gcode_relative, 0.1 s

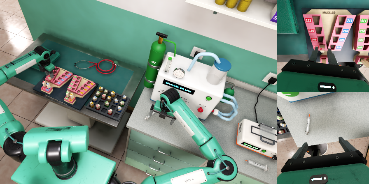R 512 -263 257, 0 0 -100, 0 -100 0, 110. L 606 551 90, 0 0 -100, -20 -98 0, 33. Camera -79 -243 1248, 57 13 -81, 36 -93 11

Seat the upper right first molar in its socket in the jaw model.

T2 G91 G1 X-1.6 Y-11.6 Z4.7 A0.0 B0.0 C-4.1 S32.5
